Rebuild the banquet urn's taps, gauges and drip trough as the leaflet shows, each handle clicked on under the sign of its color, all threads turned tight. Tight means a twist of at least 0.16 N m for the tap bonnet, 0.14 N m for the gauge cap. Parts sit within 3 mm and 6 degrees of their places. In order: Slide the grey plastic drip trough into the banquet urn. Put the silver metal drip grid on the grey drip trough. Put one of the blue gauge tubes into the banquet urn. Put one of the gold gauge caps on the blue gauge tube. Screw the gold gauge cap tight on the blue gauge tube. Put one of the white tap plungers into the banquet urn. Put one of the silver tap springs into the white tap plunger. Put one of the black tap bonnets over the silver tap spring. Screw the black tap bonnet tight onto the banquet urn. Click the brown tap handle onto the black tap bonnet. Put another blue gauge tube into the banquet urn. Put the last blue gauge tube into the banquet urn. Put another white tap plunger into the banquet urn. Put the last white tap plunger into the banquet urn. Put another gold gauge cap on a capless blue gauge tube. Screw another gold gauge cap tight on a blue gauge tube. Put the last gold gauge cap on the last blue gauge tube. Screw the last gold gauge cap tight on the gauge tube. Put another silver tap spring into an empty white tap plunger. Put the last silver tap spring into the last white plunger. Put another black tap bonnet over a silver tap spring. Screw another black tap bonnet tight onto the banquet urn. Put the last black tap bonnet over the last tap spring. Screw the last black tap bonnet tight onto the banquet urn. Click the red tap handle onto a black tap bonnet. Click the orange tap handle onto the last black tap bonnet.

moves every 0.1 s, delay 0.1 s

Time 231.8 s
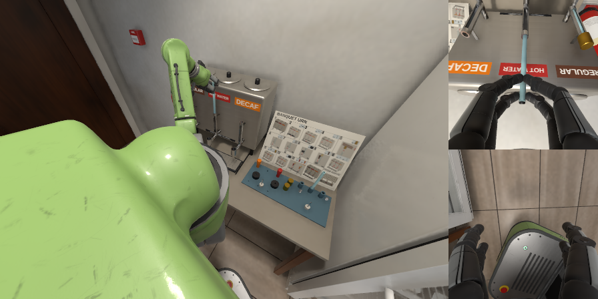C546 R570765203506599486449491415126t518426647i518574647m482574647r482426647e530639189 L481580427537571561414502551000t518506646i518493646m482487647r482511647e470587333 E558546

hold
hold
hold
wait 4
L500507498
L500516498501500500500
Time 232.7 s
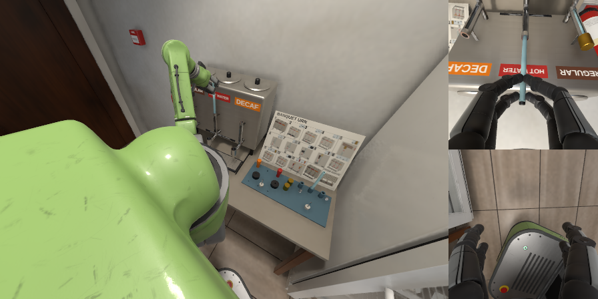C546 R570765203506599486449491415126t518426647i518574647m482574647r482426647e530639189 L481581427537571561414501551000t518506646i518493646m482487647r482511647e470588332 E558546

L500525498501500499500
L499529497502500499500
L499532497
L499532497502500499500
L499531498
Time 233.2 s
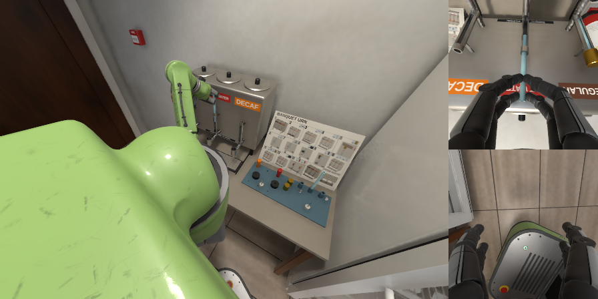C546 R570765203506599486449491415126t518426647i518574647m482574647r482426647e530639189 L481597426538568563414501551000t518506646i518493646m482487647r482511647e470601327 E558546

L500531498
L500528499
L500524498
L500517498
L500511498
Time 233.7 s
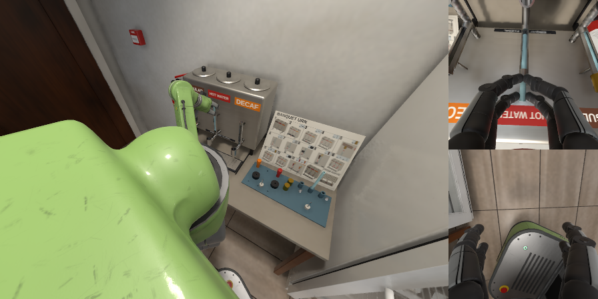C546 R570765203506599486449491415126t518426647i518574647m482574647r482426647e530639188 L481610426538568563414501551000t518506646i518493646m482487647r482511647e471608323 E558546

L500509498
L499508498
L499508498
L500508498
hold
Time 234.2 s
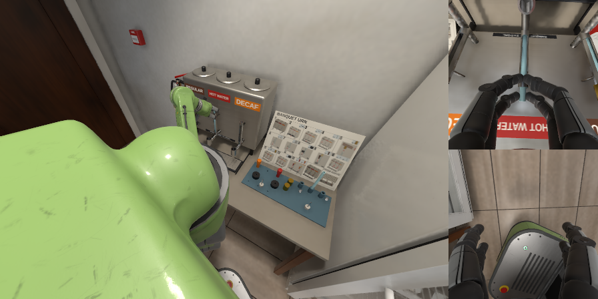C546 R570765203506599486449491415126t518426647i518574647m482574647r482426647e530639188 L481615426538568563414501551000t518506646i518493646m482487647r482511647e471611322 E558546

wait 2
Lm500506498
Lt500502500i500499499m500503498r500497498
Lt500509501i500492500m500497499r500503499
Lt500513501i500488501m500493500r500508500
L499499498i500488501m500493500r500508500
Li500493501
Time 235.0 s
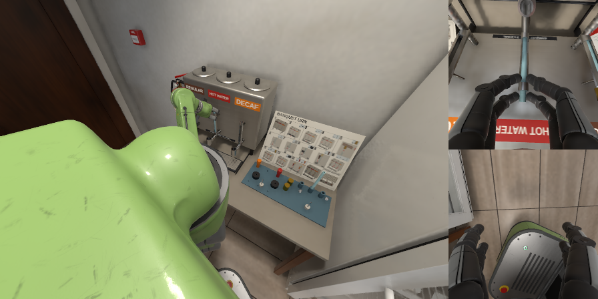C546 R570765203506599486449491415126t518426647i518574647m482574647r482426647e530639189 L481616426538568563414501551011t518514646i518487646m482485646r482514646e472612321 E558546

hold
Lr500501500
L500497498
L499490495
L498482491t500502500i500497500m500498500r500502500
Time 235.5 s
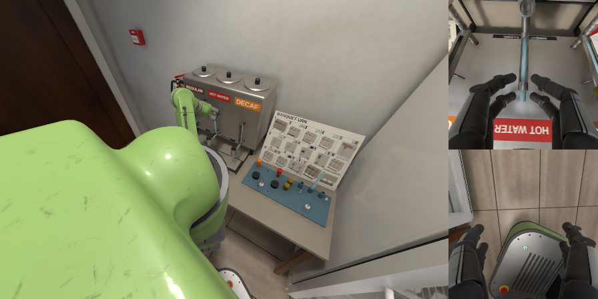C546 R570765203506599486449491415126t518426647i518574647m482574647r482426647e530639189 L481616426538568563414501551023t518520647i518481647m482480646r482520647e471612321 E558546

L505479483501500500500
L516480475502501501500i500498500
L530488469502503501500
L540496467501505501500
L546503467500506500500
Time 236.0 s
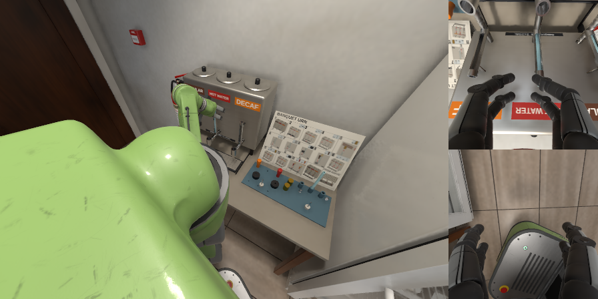C546 R570765203506599486449491415126t518426647i518574647m482574647r482426647e530639189 L489608415538567564415499552027t518522647i518478647m482478647r482522647e474612316 E558546

L548506469499507500500
L549509470499508500500
L548510471498508500500
L548511471498508500500
L549512471498508500500
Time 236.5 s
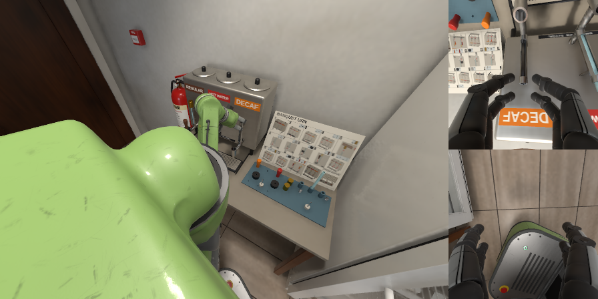C546 R570765203506599486449491415126t518426647i518574647m482574647r482426647e530639189 L514612400545568558422499562027t518522647i518478647m482478647r482522647e482618305 E558546

L549513471498508500500
L548512472499507500500
L548512472499507500500
L548513471499507500500
L547513472499507500500
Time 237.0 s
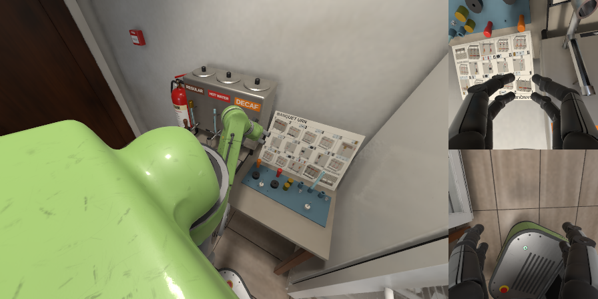C546 R570765203506599486449491415126t518426647i518574647m482574647r482426647e530639189 L542619384552569550431500572027t518522647i518478647m482478647r482522647e489622295 E558546

L547512472499507500500
L547512472500507500500
L547512472500507499500
L547512472499506499500
L547512472499506500500
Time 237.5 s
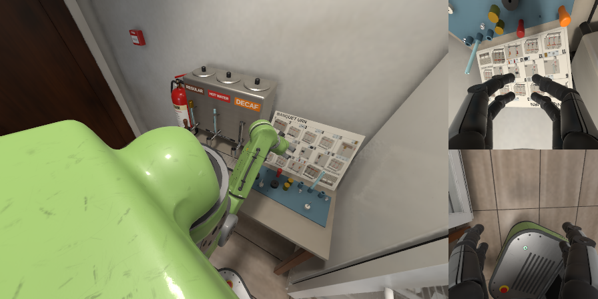C546 R570765203506599486449491415126t518426647i518574647m482574647r482426647e530639189 L565625371557570544439500579027t518522647i518478647m482478647r482522647e492625292 E558546

L547513472500506500500
L547513472500507500500
L545512473500507500500
L543510475500506500500
L537509478500504500500
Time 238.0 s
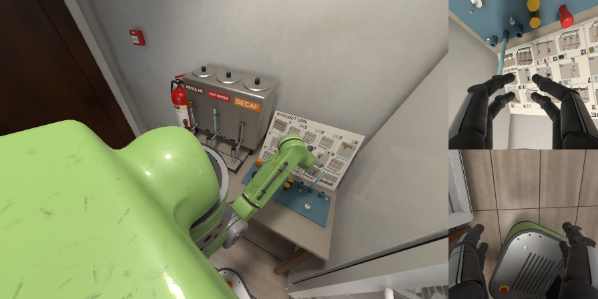C546 R570765203506599486449491415126t518426647i518574647m482574647r482426647e530639189 L590632357560571537448500585027t518522647i518478647m482478647r482522647e499626291 E558546

L529507482500503499500
L519505487
L512503491
L506502496
hold
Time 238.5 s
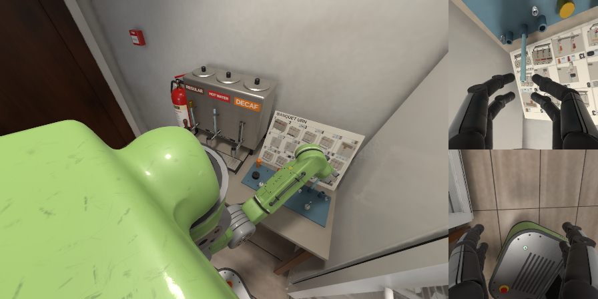C546 R570765203506599486449491415126t518426647i518574647m482574647r482426647e530639189 L602636350562570535450500587027t518522647i518478647m482478647r482522647e505626291 E558546

hold
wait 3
L498499500
hold
L499499500
hold
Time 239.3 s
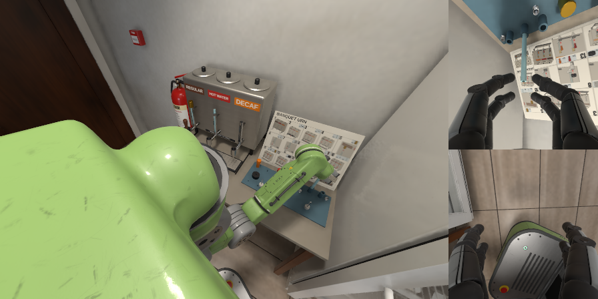C546 R570765203506599486449491415126t518426647i518574647m482574647r482426647e530639189 L602636351562570535451500587027t518522647i518478647m482478647r482522647e505626291 E558546

hold
L499506499t500498500i500502500m500502500r500498500
L499513499t500496499i500506499m500505499r500494499
L499518499t500499500i500502500m500502500r500498500
L499518500
L499514499
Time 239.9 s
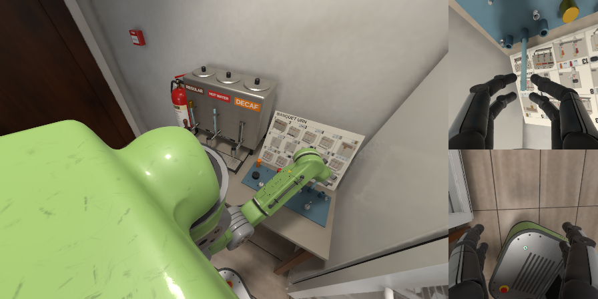C546 R570765203506599486449491415126t518426647i518574647m482574647r482426647e530639189 L602641350562570535451500587022t518519646i518481646m482481646r482519646e504627290 E558546

L499510499i500499500
hold
hold
hold
Lt500495500i500505500m500505500r500495500
hold
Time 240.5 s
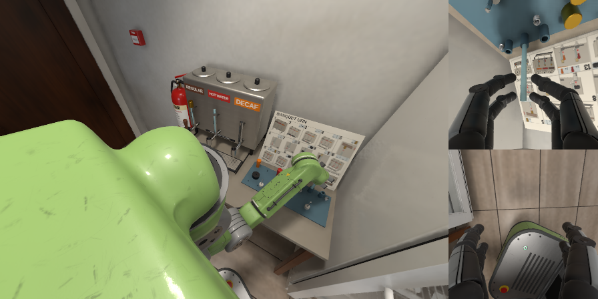C546 R570765203506599486449491415126t518426647i518574647m482574647r482426647e530639189 L602645350562570535451500587023t518520647i518480647m482481646r482519647e503629289 E558546

Lt500495500i500505500r500495500
Lt500495500i500505500m500505500r500494500
Lt500495500i500505500m500505500r500495500
Lt500495500i500505500m500505500r500494500
Lt500495500i500505500m500500499r500499500
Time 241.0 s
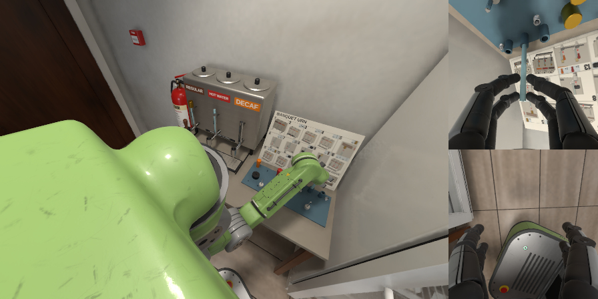C546 R570765203506599486449491415126t518426647i518574647m482574647r482426647e530639189 L602645350562570535451500587007t518511647i518488647m482487647r482513647e503629289 E558546

Lt500495500i500505500m500500499
Lt500495500i500505500r500500499
Lt500499499i500503499m500505499r500493498
L499495500t500495497i500509495m500511496r500487495
L499487500m500511496
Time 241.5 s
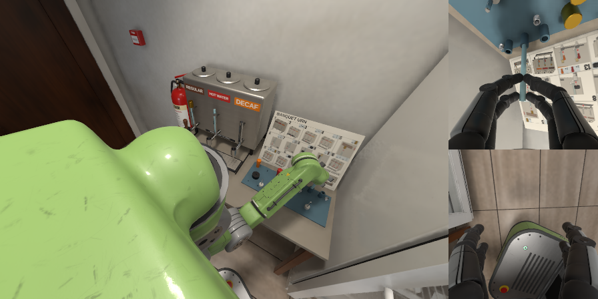C546 R570765203506599486449491415126t518426647i518574647m482574647r482426647e530639189 L602645350562570535451500587000t518507647i518493647m482487647r482511647e503629289 E558546

L500478499t500498499i500503498m500506498r500493498
L500473499r500494498
L499473499
L499478500
L500486500
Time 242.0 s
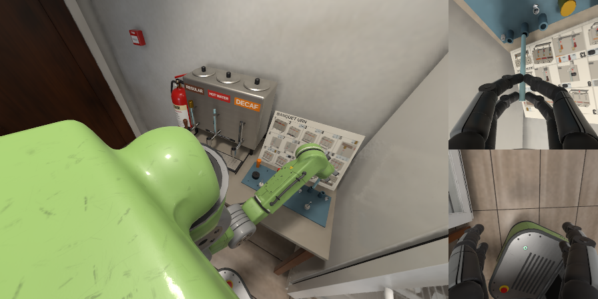C546 R570765203506599486449491415126t518426647i518574647m482574647r482426647e530639189 L602633350562570535451500587000t518506646i518493646m482487647r482511647e505625291 E558546

L499494500
L499498499
hold
hold
hold
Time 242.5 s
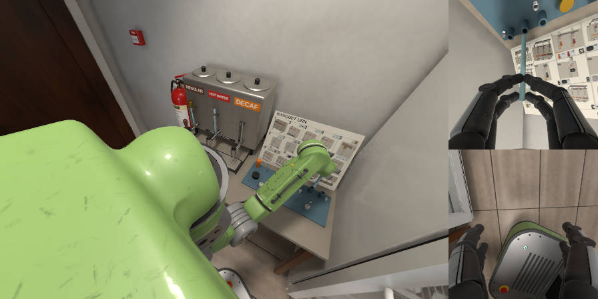C546 R570765203506599486449491415126t518426647i518574647m482574647r482426647e530639189 L602631350562570535451500587000t518506646i518493646m482487647r482511647e506624291 E558546

hold
L492494505
L485488510
L477482515500497500500
L471478519500495500500
L465474523500494500500
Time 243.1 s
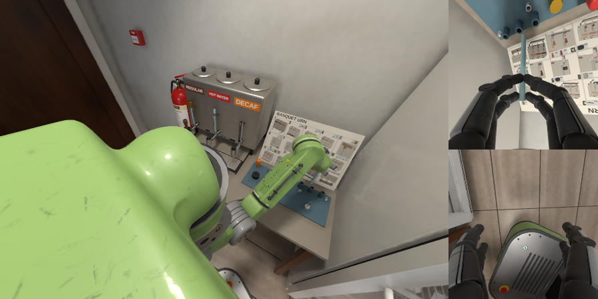C546 R570765203506599486449491415126t518426647i518574647m482574647r482426647e530639189 L597627354561570536449500586000t518506646i518493646m482487647r482511647e505623292 E558546

L462471526500493500500
L460469527500492500500e496490511
L460470527500492501500e496490513
L460470527500492501500
L460470527500492500500
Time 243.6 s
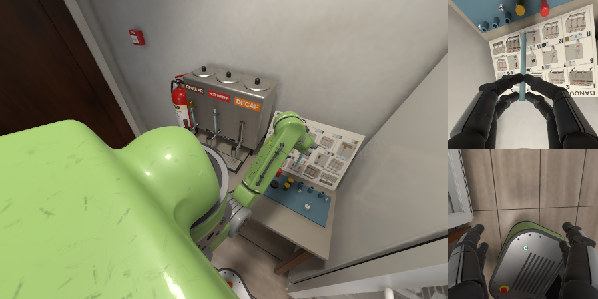C546 R570765203506599486449491415126t518426647i518574647m482574647r482426647e530639189 L577613367557570543439500579000t518506646i518493646m482487647r482511647e502618297 E558546

L460470526500493500500
L460470526500493500500
L459470527501492500500
L459470527501492500500e495484520
L459470526500492500500e495486524
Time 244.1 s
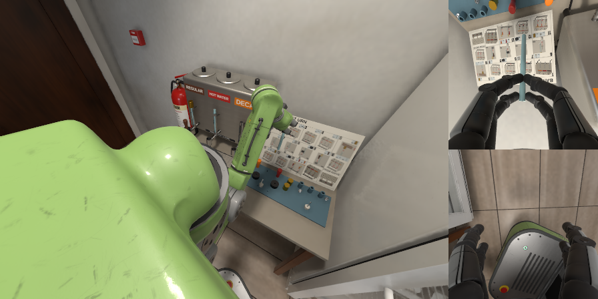C546 R570765203506599486449491415126t518426647i518574647m482574647r482426647e530639189 L556598382551570550429500570000t518506646i518493646m482487647r482511647e498610304 E558546

L459471526500492500500e493483524
L459471527500492500500
L458472526501492500500e489482523
L458475524501492500500
L459478523500493500500
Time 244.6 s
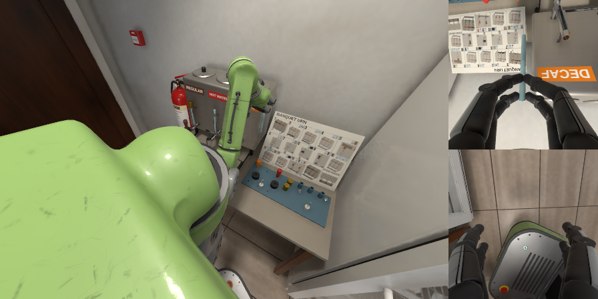C546 R570765203506599486449491415126t518426647i518574647m482574647r482426647e530639189 L534583396543570557420501560000t518506646i518493646m482487647r482511647e494601316 E558546

L464483520500493500500
L470490515500494501500
L477496510
L485498506
L492500502
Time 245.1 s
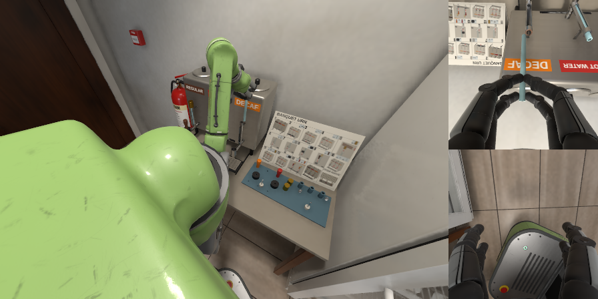C546 R570765203506599486449491415126t518426647i518574647m482574647r482426647e530639189 L517576406537571560414501552000t518506646i518493646m482487647r482511647e488594323 E558546

hold
L500499498500499500500
hold
hold
hold
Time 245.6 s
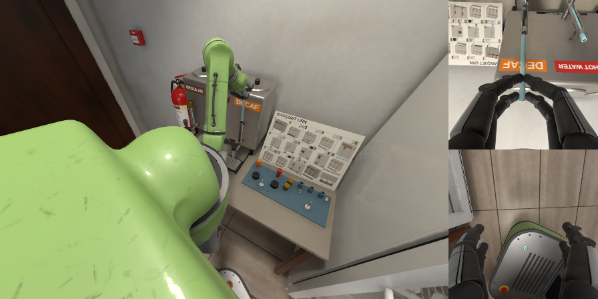C546 R570765203506599486449491415126t518426647i518574647m482574647r482426647e530639189 L515577407536571561414501551000t518506646i518493646m482487647r482511647e487594323 E558546

hold
hold
L500498498
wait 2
L500499498
hold
L499501498
L499505499
L499508500
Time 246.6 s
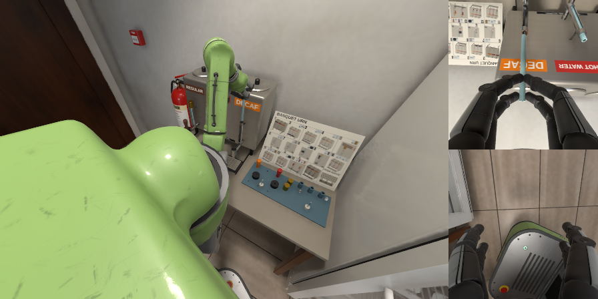C546 R570765203506599486449491415126t518426647i518574647m482574647r482426647e530639189 L515577407536571561414501551000t518506646i518493646m482487647r482511647e487595323 E558546

L499507499
L499505498
L500504498
L500503499
hold
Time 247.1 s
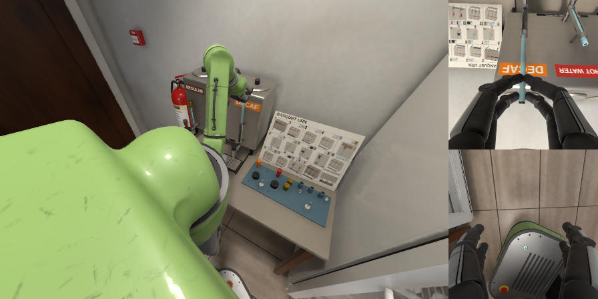C546 R570765203506599486449491415126t518426647i518574647m482574647r482426647e530639189 L515580407536571561414501551000t518506646i518493646m482487647r482511647e487597322 E558546

hold
L499499498
hold
L499504498
L500511498501500500500
L500520498
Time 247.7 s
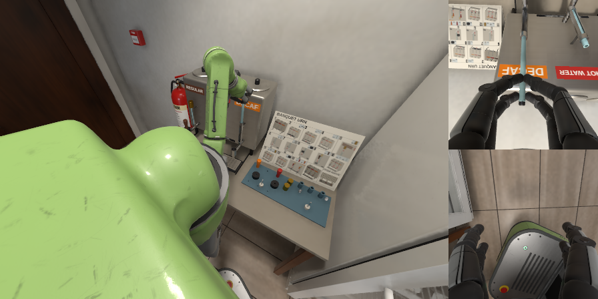C546 R570765203506599486449491415126t518426647i518574647m482574647r482426647e530639189 L515582407536571561414501551000t518506646i518493646m482487647r482511647e487598322 E558546

L500527497502500499500
L499531497
L499532497502500499500
L499532498
L499532498
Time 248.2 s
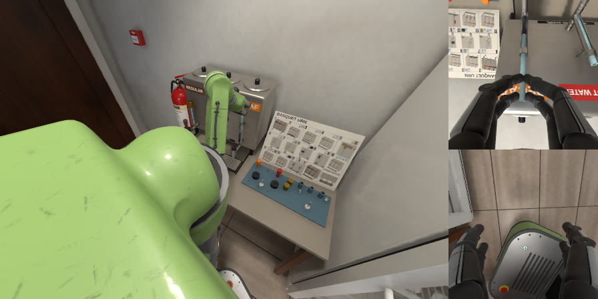C546 R570765203506599486449491415126t518426647i518574647m482574647r482426647e530639189 L515597406537568563414500551000t518506646i518493646m482487647r482511647e486610316 E558546

L499530498
L500526499
L500520499
L500513498
L499509498
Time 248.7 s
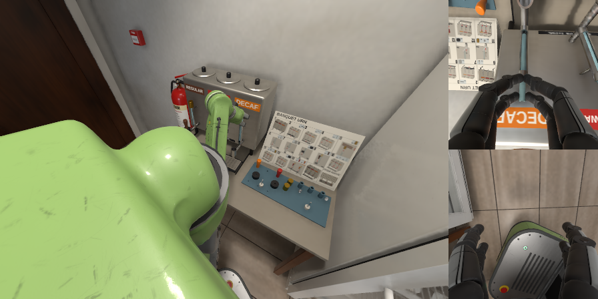C546 R570765203506599486449491415126t518426647i518574647m482574647r482426647e530639189 L515611406537568563414500551000t518506646i518493646m482487647r482511647e486619310 E558546

L499508498
L499509498
L500509498
L499506498
L499502498
